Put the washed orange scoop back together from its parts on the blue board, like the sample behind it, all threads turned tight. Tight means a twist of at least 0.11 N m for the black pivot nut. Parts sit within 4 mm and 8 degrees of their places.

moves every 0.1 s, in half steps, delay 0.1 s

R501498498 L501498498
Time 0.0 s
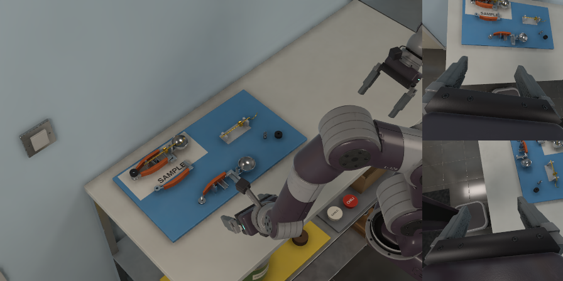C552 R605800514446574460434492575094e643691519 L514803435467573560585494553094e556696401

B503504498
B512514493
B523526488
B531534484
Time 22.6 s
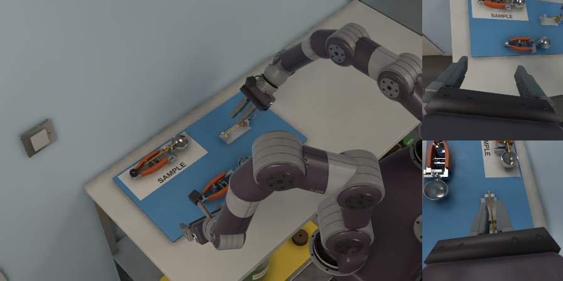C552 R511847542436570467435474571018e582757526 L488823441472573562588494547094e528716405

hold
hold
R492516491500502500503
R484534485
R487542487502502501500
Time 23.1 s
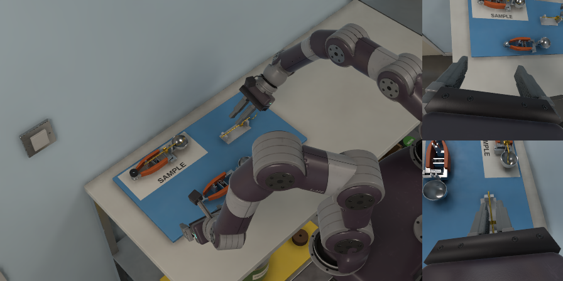C552 R510849541436570468435474572021e580760525 L489823441472573562588494547094e529716405

R495536493
R501520498
hold
R503498500
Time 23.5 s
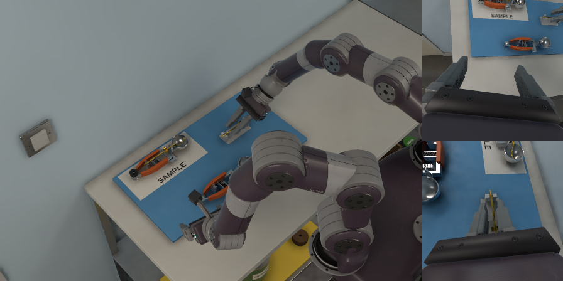C552 R508855540436570468436473572021e579764525 L488824441472573562588494547094e529716405

hold
R501498498500500500479
hold
hold
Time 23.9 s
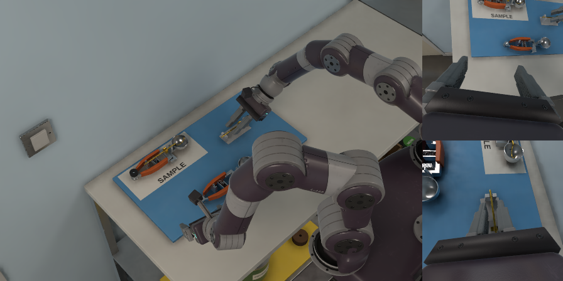C552 R508855540436570468436473572006e579764525 L488823441472573562588494547094e529716405

hold
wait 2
R502480494499500502500
R503460487
R498440468499500502500
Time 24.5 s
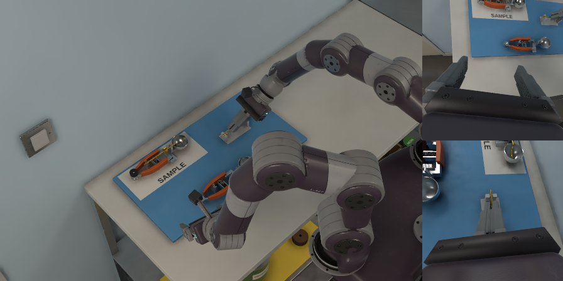C552 R508854540435569468436474572002e579763525 L488824441472573562588494547094e529716405

R493432448498502503500
R491438428496504505500
R490448413
R488464403498500503500
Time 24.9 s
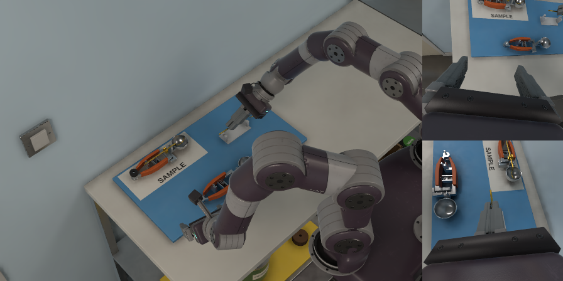C552 R506841528433567469439473574002e579746516 L489824441472573562588494547094e528716405

R487478400
R489496399498498499500
R489508402500496497500
R490526410501498498500
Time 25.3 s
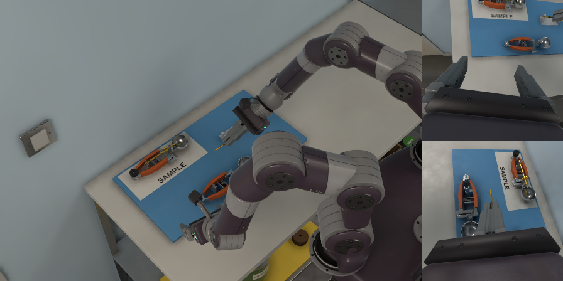C552 R504838510432567469439473574002e576741507 L488824441472573562588494547094e528716405

R493542423502500497500
R497546446502500497500
R499540469500498497500
R503522487
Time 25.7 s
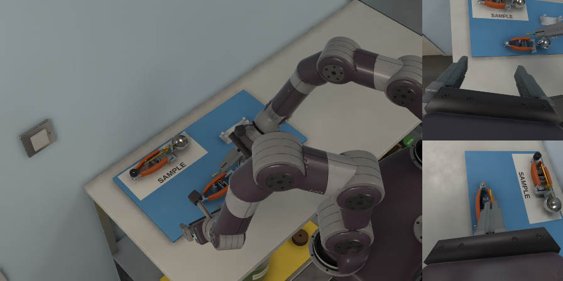C552 R501846493435569469437474573002e570747498 L488824441472573562588494547094e528716405

hold
hold
hold
R504500498500498500500
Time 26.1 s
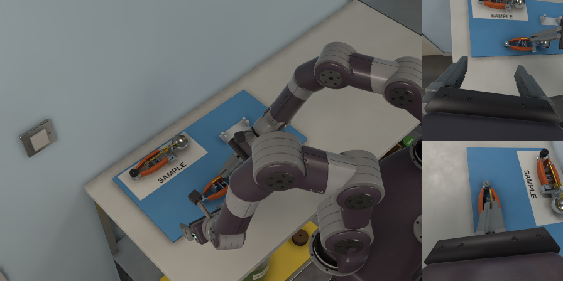C552 R501848492435569468437475573002e570747498 L488824441472573562588494547094e529716405

R504502498497498500500
R503506500
R502508501497500500500
R503512500
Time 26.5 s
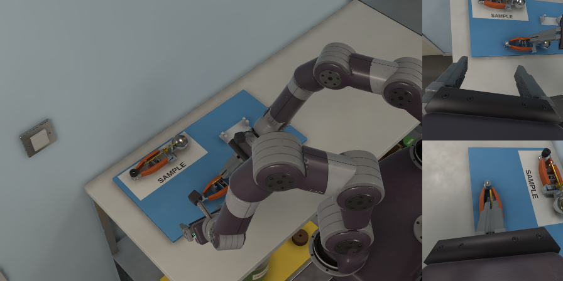C552 R501850492436569466436476573002e570749498 L488824441472573562588494547094e528716405

R503514500
R503516500
R503514500
R503510500
